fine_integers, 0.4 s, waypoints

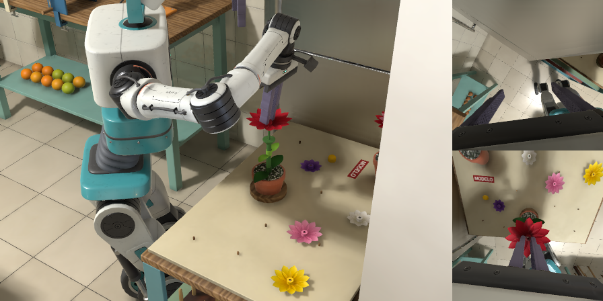R 383 -220 1077, -12 12 -99, -71 -71 0, 15. L 378 287 1155, 0 0 -100, 0 -100 0, 128. Base. Camera 145 -1532 1890, 8 82 -57, 99 -12 -3
38348,-22044,107665,-28337,11701,2420,1496,37794,28696,115543,31402,4,1,12800,0,0,0

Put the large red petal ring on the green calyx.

38361,-22083,104964,-28344,11696,2414,1104,37800,28697,115530,31398,5,-4,12800,-13,-1,0
